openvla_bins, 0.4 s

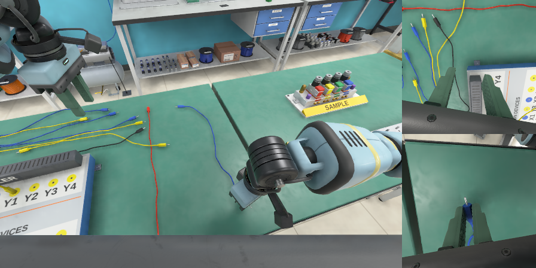R 123 180 467, -1 63 78, -84 42 -35, 11. L -282 -72 408, 0 62 78, 0 78 -62, 40. Base. Head 0 51. Camera 1364, 0 -63 -78

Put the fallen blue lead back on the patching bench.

132 145 137 128 128 128 1 128 128 128 128 128 128 94 128 128 128 128 128
